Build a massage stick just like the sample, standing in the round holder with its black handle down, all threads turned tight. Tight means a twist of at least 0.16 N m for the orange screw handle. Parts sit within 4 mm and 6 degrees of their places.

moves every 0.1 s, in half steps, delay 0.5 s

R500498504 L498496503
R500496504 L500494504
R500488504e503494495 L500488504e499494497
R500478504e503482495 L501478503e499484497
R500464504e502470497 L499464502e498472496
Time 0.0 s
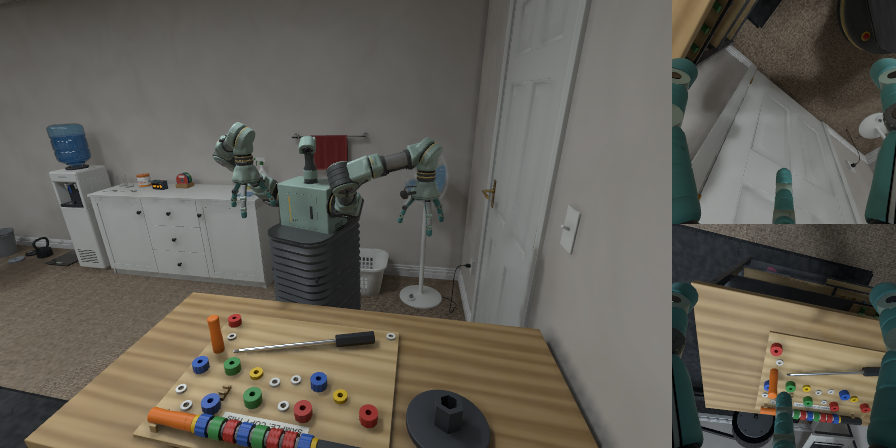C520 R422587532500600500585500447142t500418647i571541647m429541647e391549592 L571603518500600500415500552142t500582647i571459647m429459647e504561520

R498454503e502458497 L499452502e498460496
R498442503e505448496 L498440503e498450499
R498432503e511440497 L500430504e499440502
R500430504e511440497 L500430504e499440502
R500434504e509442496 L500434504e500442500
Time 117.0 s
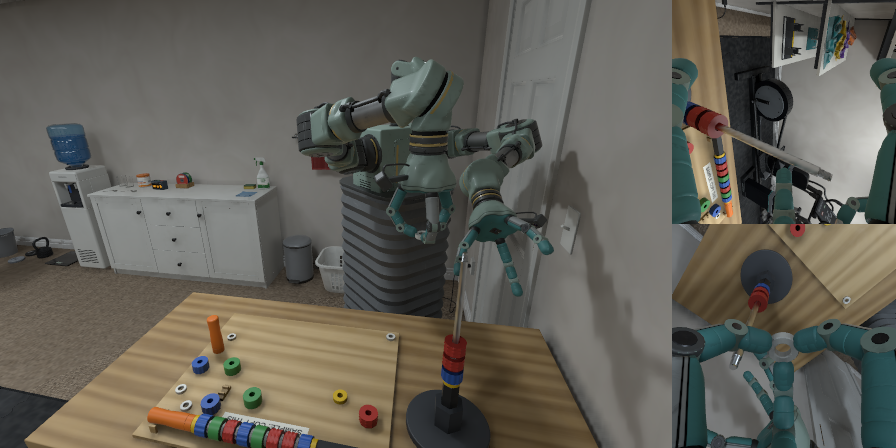C520 R537559386500600500501500600021t500481632i516508632m484509632e488520433 L573575384490550414545425451142t500582647i571459647m429459647e624532482

hold
hold
hold
R503506495 L502498492
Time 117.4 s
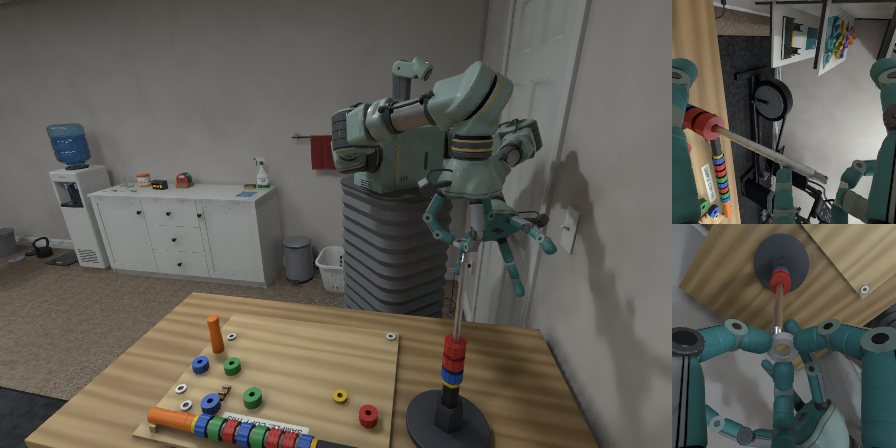C520 R551562380500600500501500600021t500481632i516508632m484509632e507520431 L573575383489550414545425451142t500582647i571459647m429459647e622532482

R506514494 L503498490
R504522493
R502528492 L502502489
R500536493
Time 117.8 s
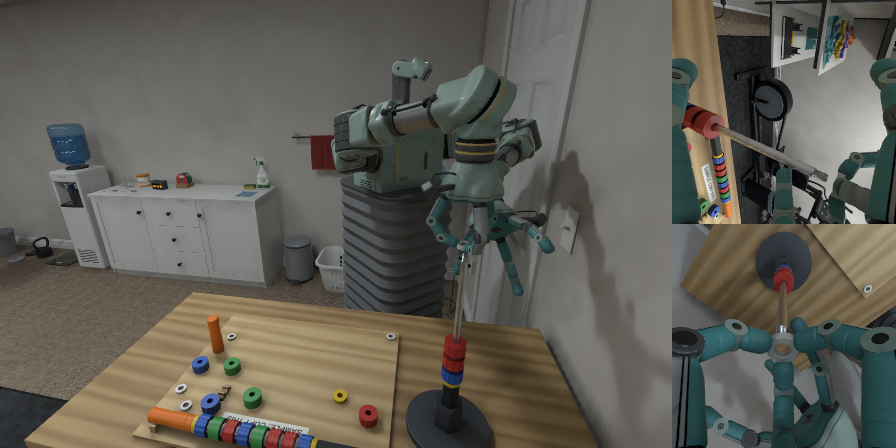C520 R551562380500600500501500600021t500481632i516508632m484509632e508520431 L572575383490550414544425451142t500582647i571459647m429459647e622532482

R499542495t500502499i496498497m503498498
R499544495t500501499i499499499m501499499
R499540495t500499500i501500500m499500500
R499530495t500498500i502501500m498501500
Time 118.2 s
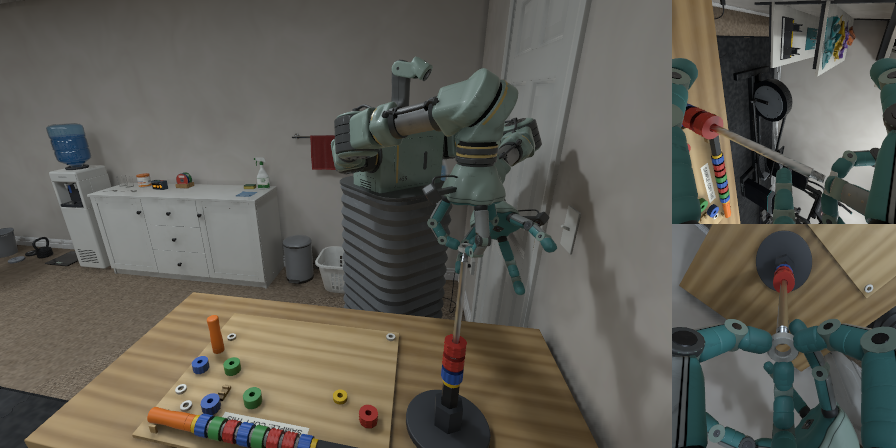C520 R552564380500600500501500600021t500481632i516508632m484509632e508521431 L573574383490550414545425451142t500582647i571459647m429459647e623531482

R500522496t500497500i503502500m497502500
Rt500496500i504502500m496503500
Rt500495500i506504500m494504500
Rt500496500
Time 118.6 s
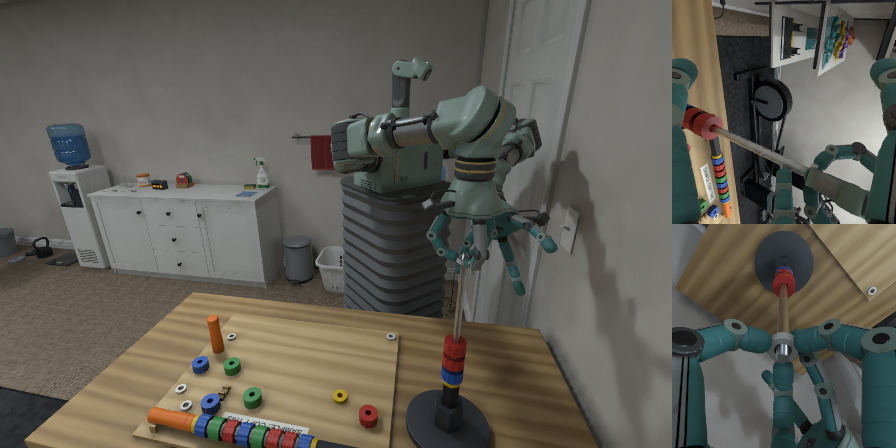C520 R552570380500600500501500600022t500480632i516508632m484508632e506525430 L573574383490550414545425451142t500582647i571459647m429459647e622531482

hold
hold
Ri500501500 L497502494
R499500495 L497506494
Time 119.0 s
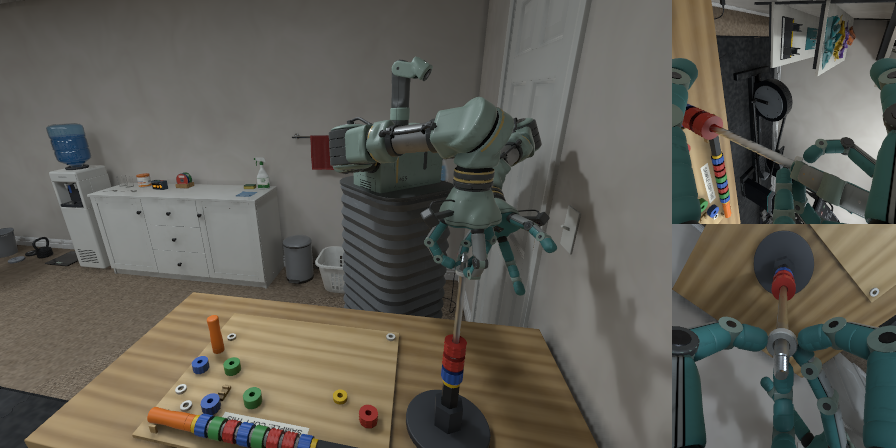C520 R552573380500600500501500600030t500476632i520510632m480511632e505527429 L573574383490550414544425451142t500582647i571459647m429459647e622531482

R500480493 L496526495
R500454493 L498554496
R500416493 L499588495
R495392497t500497500i503502500m497502500 L501612494
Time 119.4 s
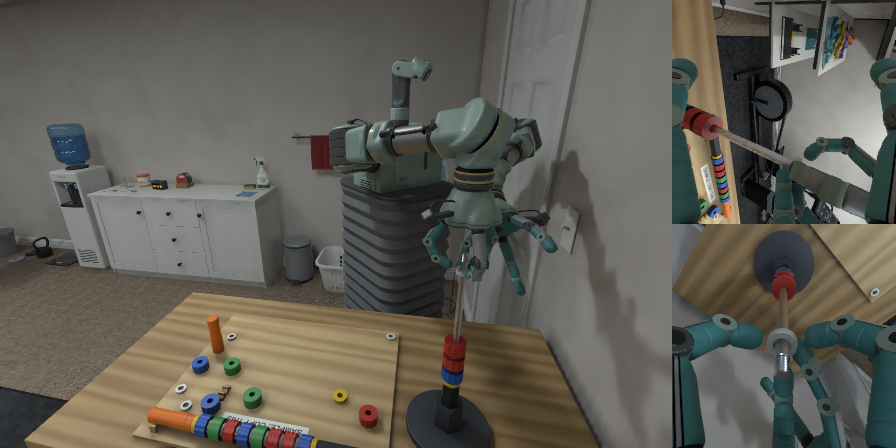C520 R552573380500600500501500600038t500473632i524513632m476513632e505527429 L573574383490550414545425451142t500582647i571459647m429459647e622531482

R460404509500504500500t500493503i506504503m494504503 L500624493
R420438523502506501500i506503503 L500626493
R381482537502508501500t500496503 L497612494
R363514545502508501500 L494592494
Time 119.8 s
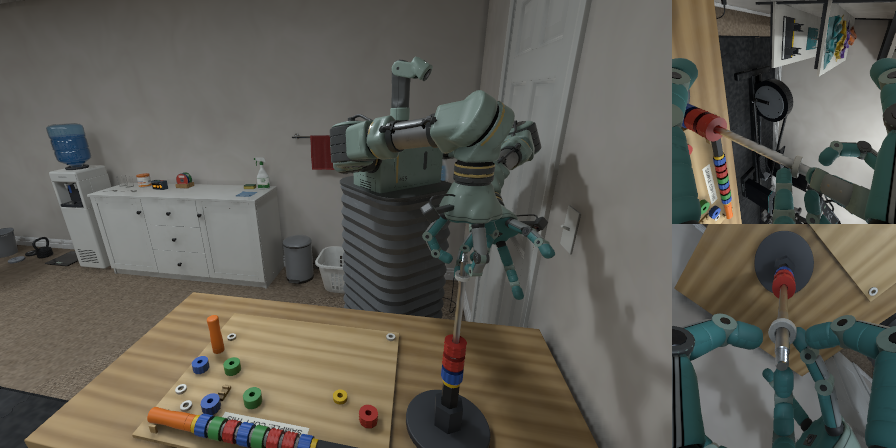C520 R552569380500600500501500600038t500473632i523514632m476513632e505526430 L573578383490550414544425451142t500582647i571459647m429459647e622533482

R362538554501510498500 L495566501
R371554559501512498500 L498544508
R384570564501514498500 L503526518
R397582565502514501500 L509514521
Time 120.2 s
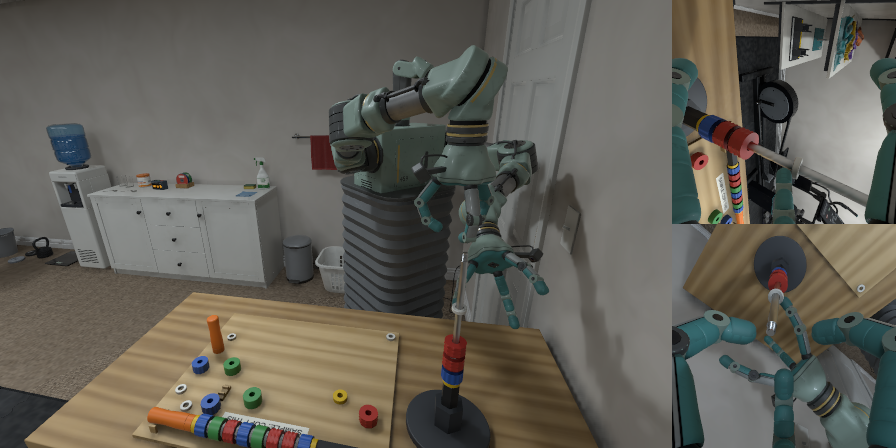C520 R546555383500600500503500600051t500466635i529517635m471517635e504516432 L573596383489550414545425451142t500582647i571459647m429459647e622546481

R404592567502514501500 L509508517
R406596566502514501500
R404598567502514501500
R399598566502516501500
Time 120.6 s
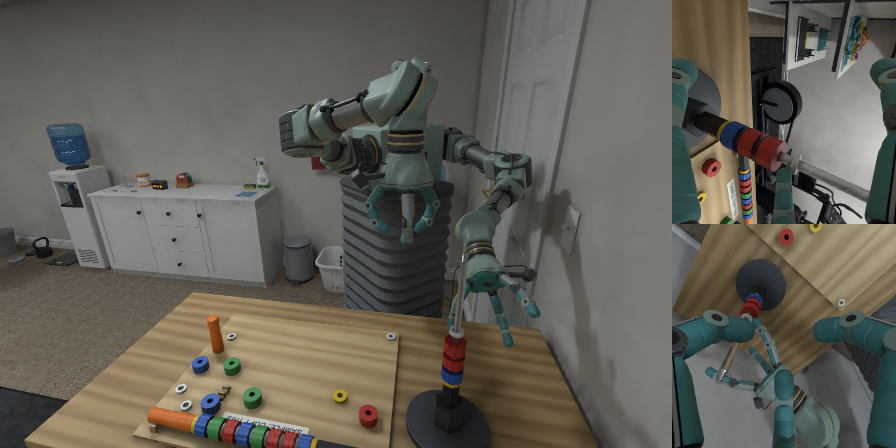C520 R525560392501600500509500600052t500466636i530517635m471517635e479520436 L572606384490550414544425451142t500582647i571459647m429459647e621555481

R397598563501516498500 L496504495
R397598558501516498500
R396598551501514498500
R397600546502514501500
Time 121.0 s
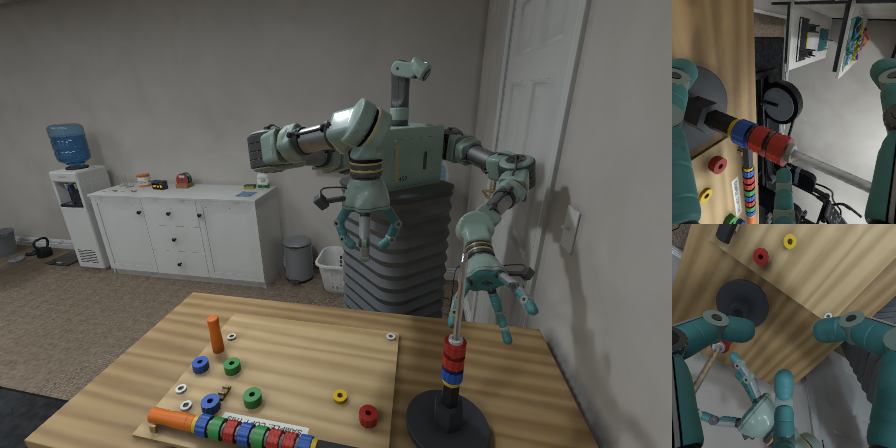C520 R510574402500600500516500599052t500466636i530517635m471517635e459530443 L574607387490550414545425451142t500582647i571459647m429459647e625556482

R395600538502514501500
R390602533502516501500
R385602526500516500500
R384602521500516500500
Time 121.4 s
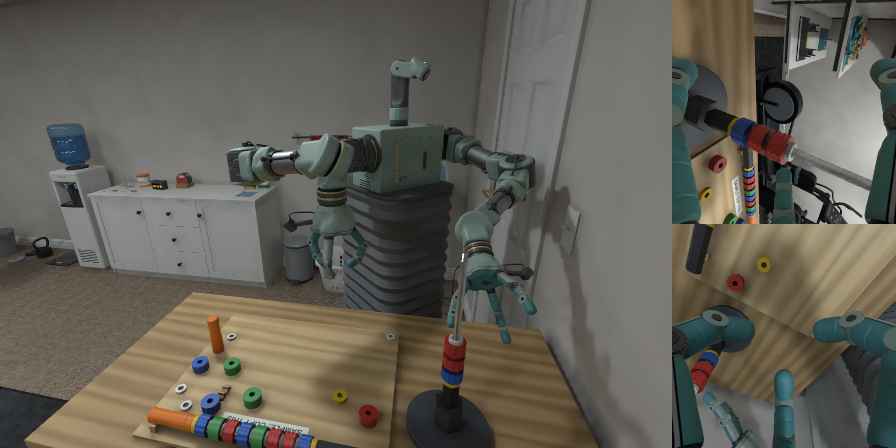C520 R492590414500600500525500597052t500466636i530517635m471517635e440541458 L573607387490550414544425451142t500582647i571459647m429459647e625556482

R382602512500516500500
R383602506500514500500
R382602501500514500500
R383602499500514500500
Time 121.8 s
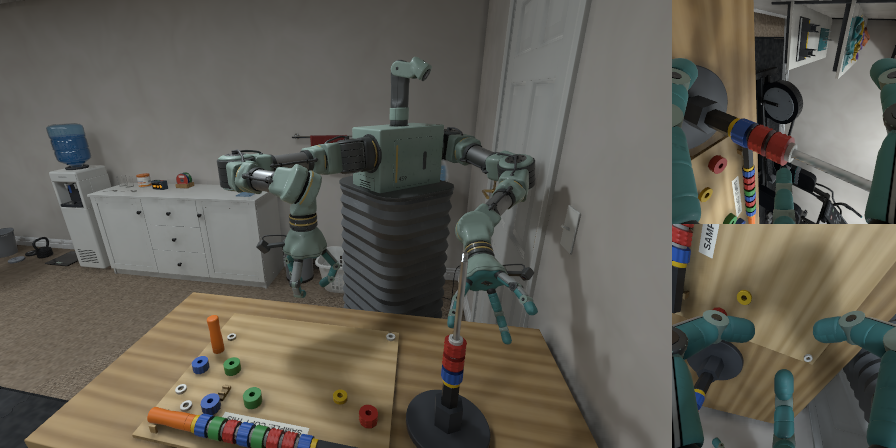C520 R475606420500600500533500594052t500466636i530517635m471517635e430546471 L574607387490550414545425451142t500582647i571459647m429459647e625556482

R383602499500514500500e485510538
R383604499500514500500e488512528
R384608500500514500500e494514518
R391610501500512500500
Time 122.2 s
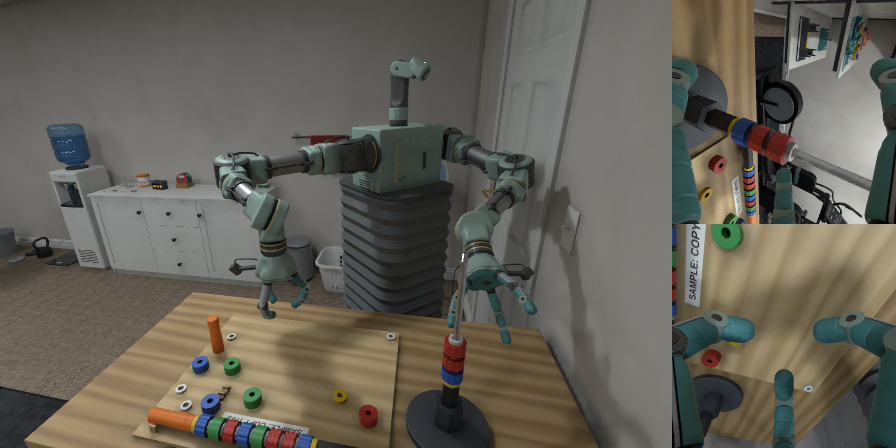C520 R457621422500600500541500591052t500466636i530517635m471517635e425548479 L573607387490550414545425451142t500582647i571459647m429459647e625556482

R407602504
R428586504499506502500
R452560502
hold
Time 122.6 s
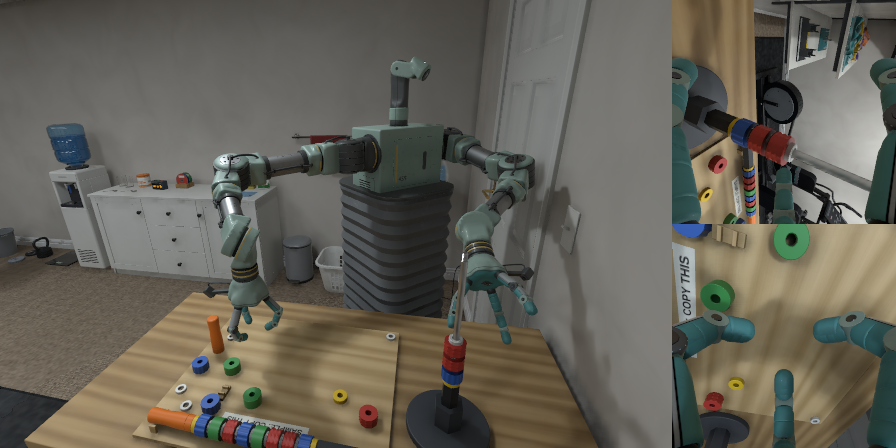C520 R442634422501600500547499589052t500466636i530517635m471517635e424549481 L573607387490550414545425451142t500582647i571459647m429459647e625556482

hold
hold
hold
R499526495
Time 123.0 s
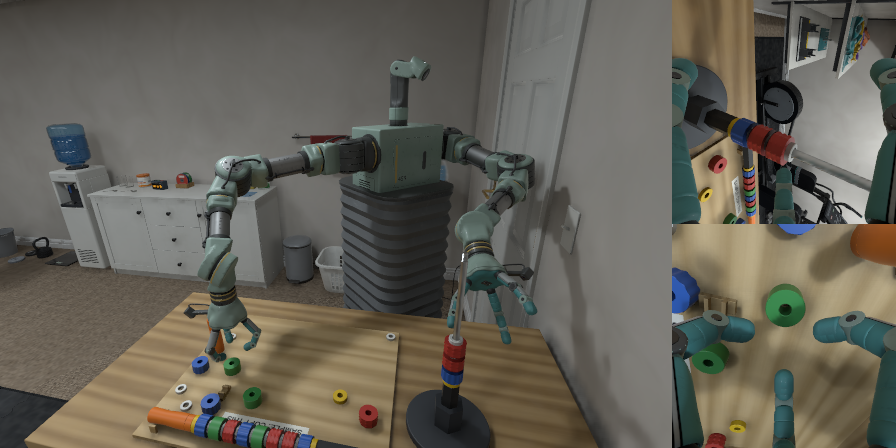C520 R427650424500600500551500586052t500466636i530517635m471517635e427551476 L573607387490550414545425451142t500582647i571459647m429459647e625556482

R497544494
R496562495
R496566495t500504497i496498497m504498497
R496558495t500506497
R496544495i496498498m504498498
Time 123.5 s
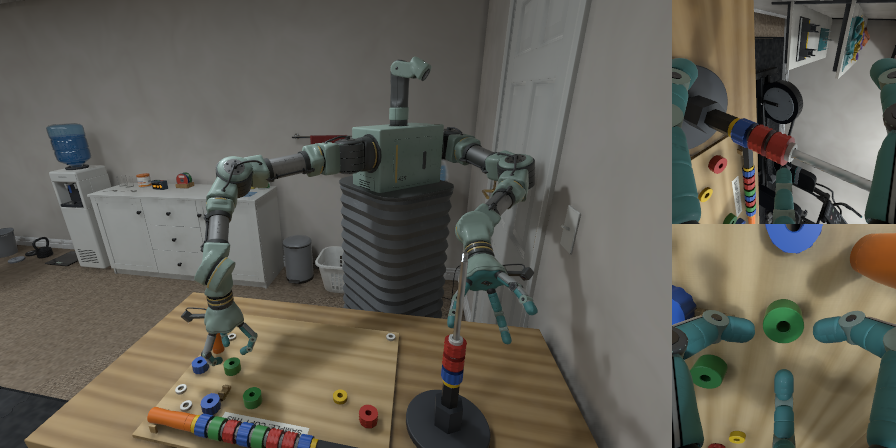C520 R426651424500600500551500586052t500466636i530517635m471517635e427551476 L573607387490550414545425451142t500582647i571459647m429459647e625556482

R493530496t500502499i496498500m505497500e498506503
R495522497i496498500e492504514
Ri496497500m504497500e488502516
Rt500496501i495497500m504497500
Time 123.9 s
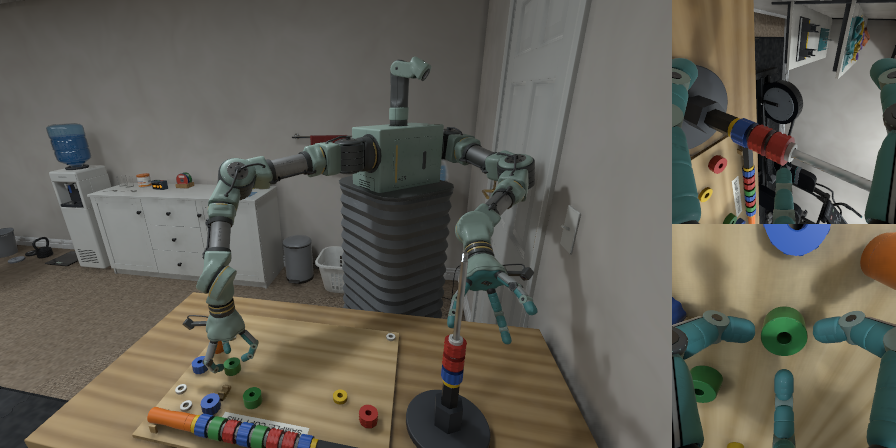C520 R426659424500600500551500586048t500468634i528516634m472516633e431552469 L573607387490550414545425451142t500582647i571459647m429459647e625556482

Rt500502499i499499499m502499499 L500504493
Rt500506498i496498497m504498497
Rt500509497i493497495m507497495
Ri492496495m507495495
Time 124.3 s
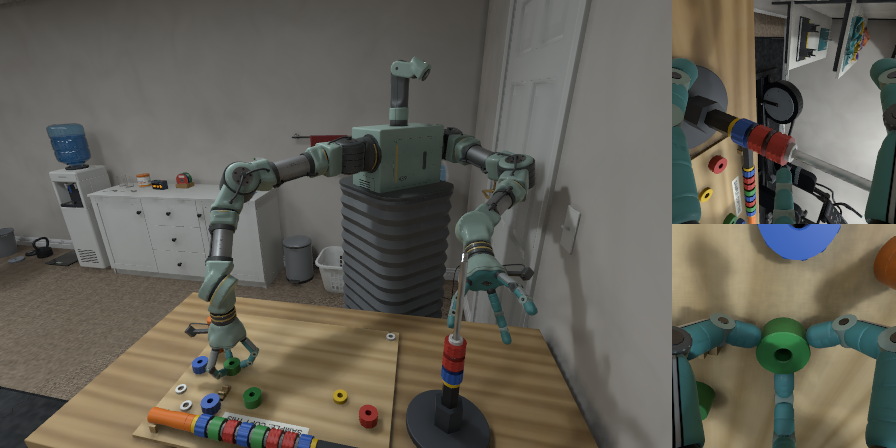C520 R426663424500600500551500586039t500471633i523514633m477513633e433553467 L573607387490550414545425451142t500582647i571459647m429459647e625556482

Rm507495496
Ri493495496
R496510495
R496512495
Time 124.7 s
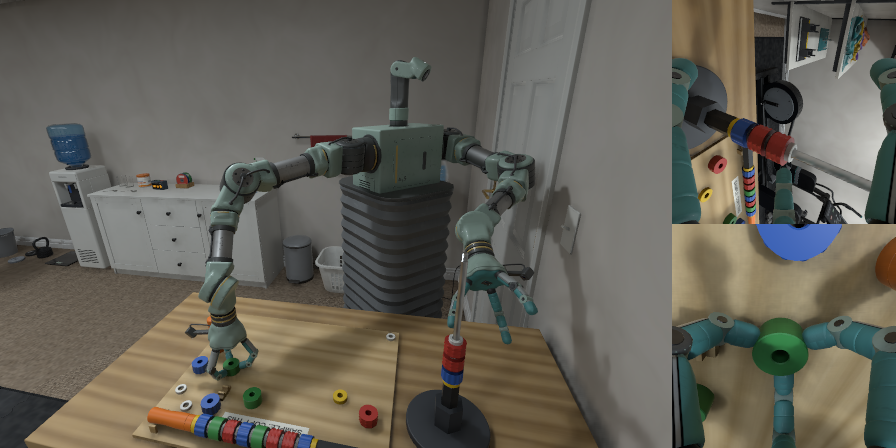C520 R426663424500600500551500586036t500471632i522512632m479512632e433553467 L574607387490550414545425451142t500582647i571459647m429459647e625556482

hold
hold
hold
R494492494 L497506494
R498468496503500499500
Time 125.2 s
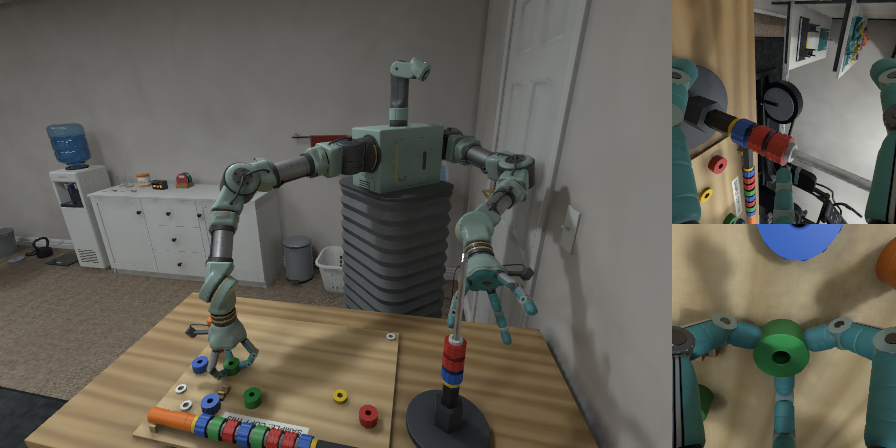C520 R426663424500600500551500586035t500473632i521513632m479512632e433553466 L573607387490550414545425451142t500582647i571459647m429459647e625556482

R507430492
R523400488e446470584
R544386479500498500500 L500504496
R565386471500494500500
R584392463500490500500
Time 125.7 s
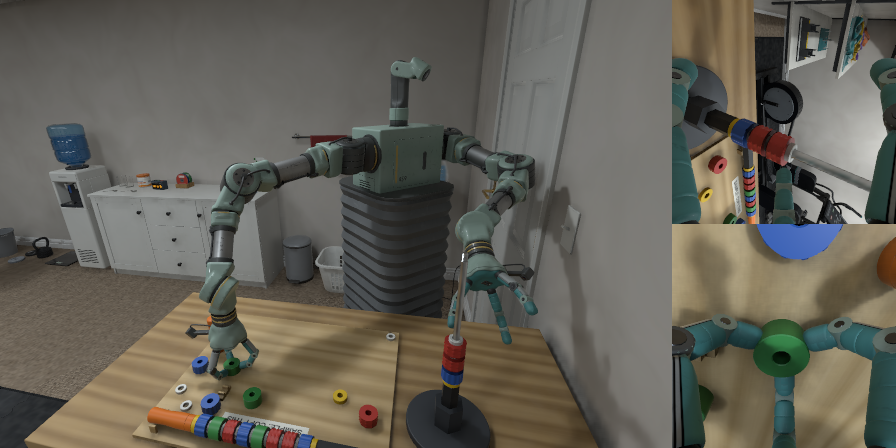C520 R426663424500600500551500586035t500473632i521513632m479512632e432553468 L573607387490550414545425451142t500582647i571459647m429459647e625556482

R596398459500488500500
R602402460500486500500
R604404461502486501500
R604406461502486501500i493496496m508496496
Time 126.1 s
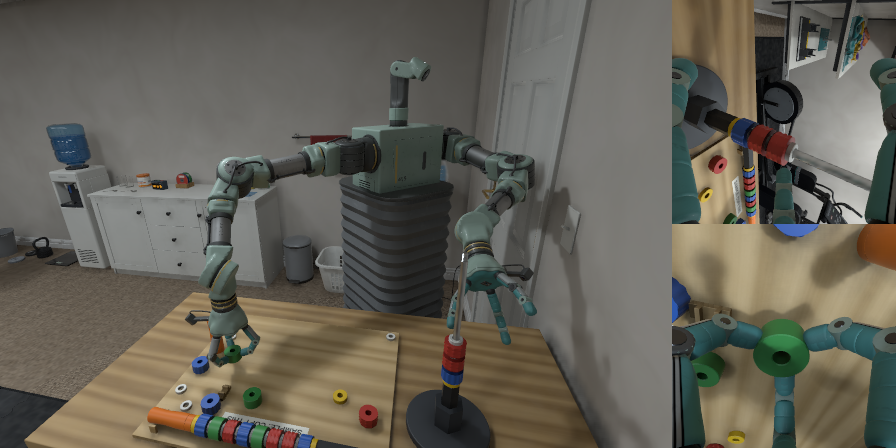C520 R431648423500600500551500586035t500473632i521513632m480512632e426549477 L573607387490550414545425451142t500582647i571459647m429459647e625556482

R605406459503484499500
R607408458501484498500
R607408458501484498500
R609408459500484500500
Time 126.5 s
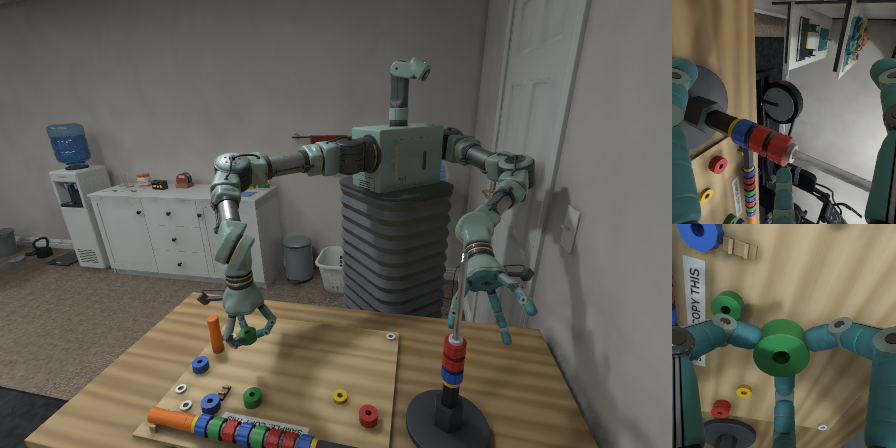C520 R445631417500600500545500589035t500473632i521513632m480512632e427548476 L574607387490550414545425451142t500582647i571459647m429459647e625556482

R607406458500486500500
R607406458500486500500
R607406458500486500500e556472435
R607406458501484498500
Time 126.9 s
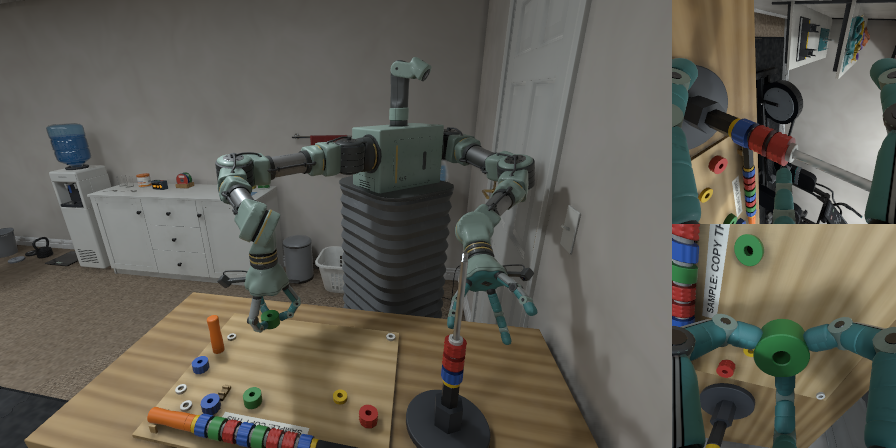C520 R460618412500600500539500592035t500473632i521513632m480513632e430547471 L573607387490550414545425451142t500582647i571459647m429459647e625556482

R607406458503484499500 L499500495
R607406458502484501500 L499478495
R607406458500484500500 L499452495
R607406458500484500500e586436444 L499420495
